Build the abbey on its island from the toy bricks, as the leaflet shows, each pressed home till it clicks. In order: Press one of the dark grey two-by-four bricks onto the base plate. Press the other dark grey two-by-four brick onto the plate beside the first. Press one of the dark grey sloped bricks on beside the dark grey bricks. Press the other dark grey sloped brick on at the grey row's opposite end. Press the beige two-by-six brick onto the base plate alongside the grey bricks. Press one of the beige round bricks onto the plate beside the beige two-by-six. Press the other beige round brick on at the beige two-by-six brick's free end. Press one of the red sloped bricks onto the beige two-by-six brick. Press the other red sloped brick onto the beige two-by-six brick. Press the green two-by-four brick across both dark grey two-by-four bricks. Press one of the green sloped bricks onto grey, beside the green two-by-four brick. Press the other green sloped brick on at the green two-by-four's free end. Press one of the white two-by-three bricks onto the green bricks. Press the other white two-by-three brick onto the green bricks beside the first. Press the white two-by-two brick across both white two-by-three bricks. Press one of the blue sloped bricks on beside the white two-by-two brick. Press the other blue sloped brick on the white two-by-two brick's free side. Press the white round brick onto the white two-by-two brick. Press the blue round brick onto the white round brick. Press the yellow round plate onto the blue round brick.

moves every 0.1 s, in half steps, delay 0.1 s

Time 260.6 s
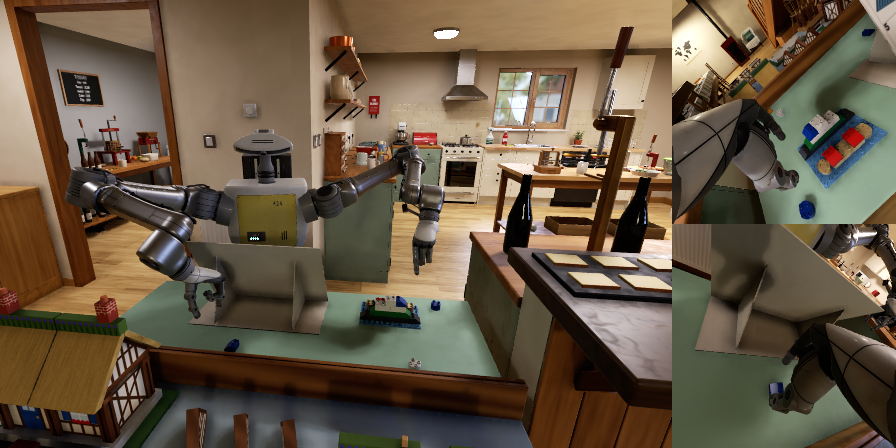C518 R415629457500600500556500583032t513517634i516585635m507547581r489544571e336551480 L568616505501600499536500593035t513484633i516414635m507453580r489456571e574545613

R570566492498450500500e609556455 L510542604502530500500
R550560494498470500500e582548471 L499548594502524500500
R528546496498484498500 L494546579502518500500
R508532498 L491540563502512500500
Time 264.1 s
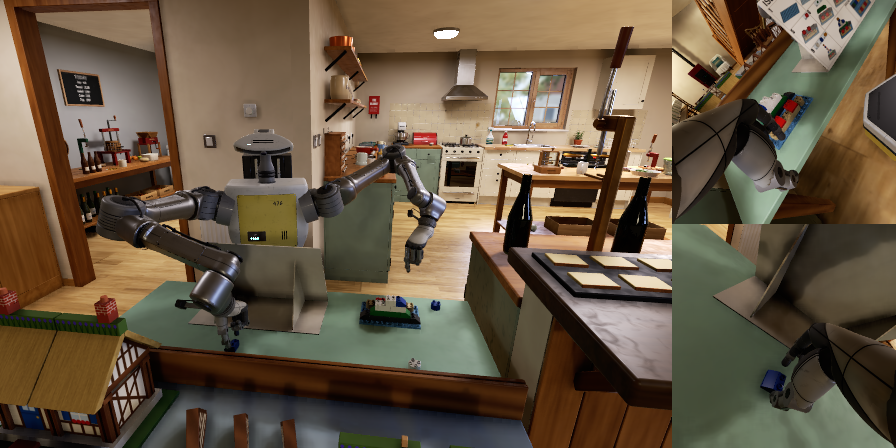C518 R427652457500600500515500599026t514521634i516580635m507547581r489544571e357566468 L570631537500600500559500580035t513484633i516414635m507453580r489457571e564547632

R498512500i500496500
Rt501504500i500496500
R498500502t501504500i500496500
Rt501504500i500496500
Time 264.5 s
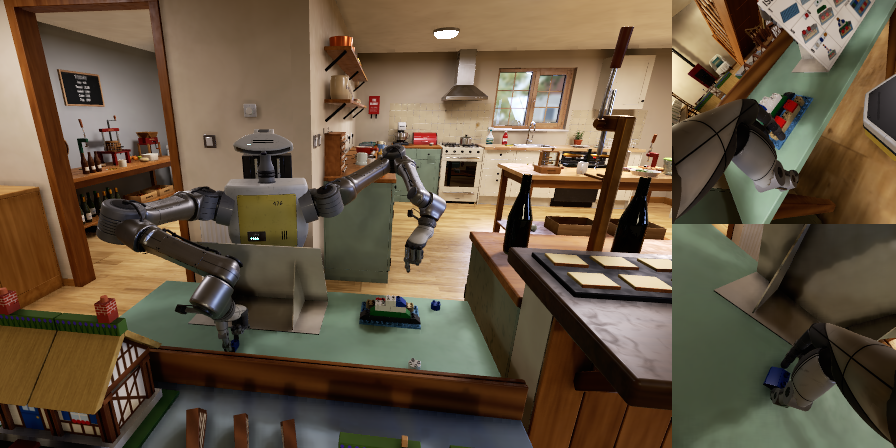C518 R427654457500600500515500599020t514525634i517576635m507547581r489544571e357568468 L570631537500600500559500580035t513484633i516414635m507453580r489457571e564547632

Rt501504500i500496500
Rt501504500i500496500
Rt500501500i500499500
Rt501517495i502484495m500500498r500500499
Rt504532488i505469488m500500496r500500497
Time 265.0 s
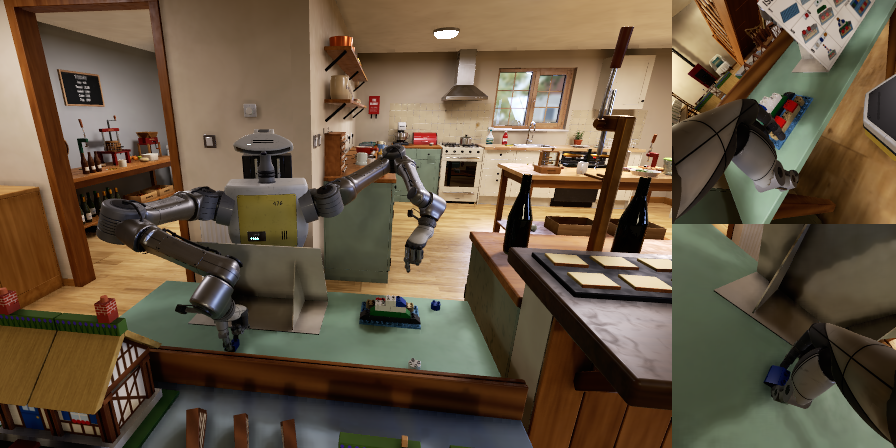C518 R427654457500600500515500599016t515528634i517573636m507547580r489544571e357568468 L570631537500600500559500580035t513484633i516414635m507453580r489457571e564547632

R498496500t505542480i507459479
R496486501498502500500t505541481m500500497r500500497
R492472502498508500500t505539482i501459479m500500497r500500497
R475454505500522500500t505539482m500500497r500500497e464464514
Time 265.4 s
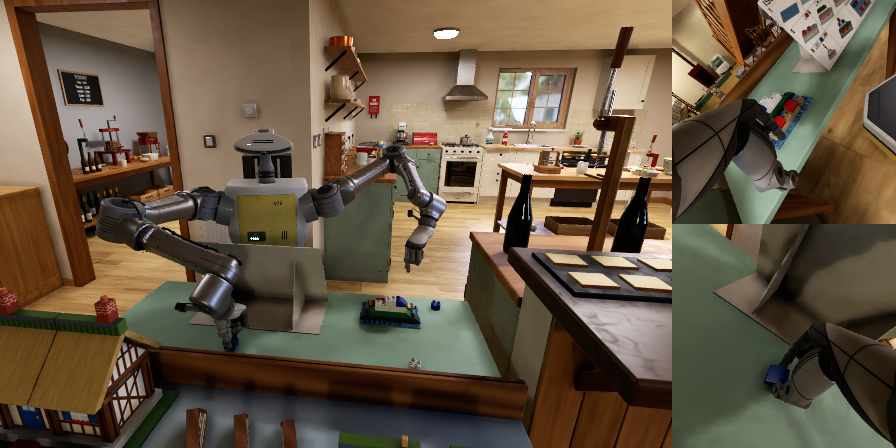C518 R426652457500600499517501599012t515532634i518572635m507547576r489544568e357568468 L570631537500600500559500580035t513484633i516414635m507453580r489457571e564547632

R455438507500538500500t505539482m500500497r500500497
R430424508500556500500t505539482i507459480m500500497r500501497
R415418512502572500500t505539482m500500497r500501497e375440567
R410422511502582500500t505539482m500500497r500501497e372438584
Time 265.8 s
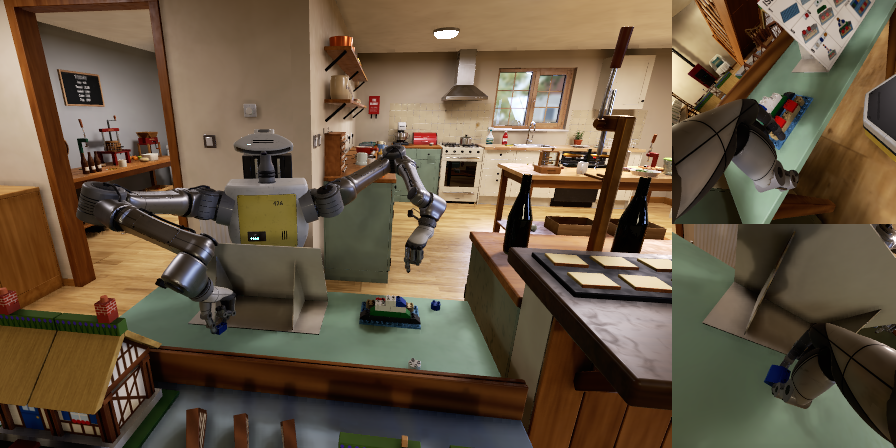C518 R416639458499600499547501588012t515531634i517572635m507547572r489545564e343558475 L570631537500600500559500580035t513484633i516414635m507453580r489457571e564547632

R415428512502584500500t505539482m500500497e381444594
R417434511500584500500t505539482m500501497r500501498e391454603
R416438509500586500500t505539482e397460613
R416438509502584500500t505539482m500501499r499501499e407470620
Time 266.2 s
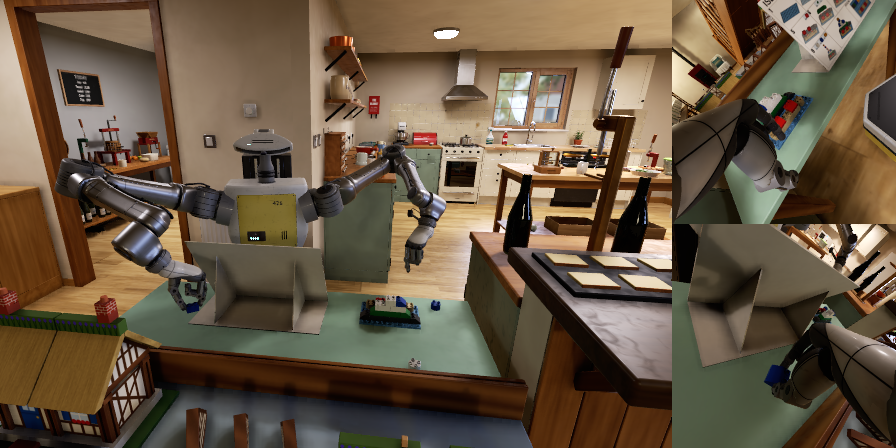C518 R398624460499600499590501544012t515531634i517572635m507548568r489546561e317546495 L570631537500600500559500580035t513484633i516414635m507453580r489457571e564547632

R417436511502584500500t505539482e416482624
R415436512500584500500t505539482e421498629
R411432513500582500500t504539482
R411432513500574500500t504539482
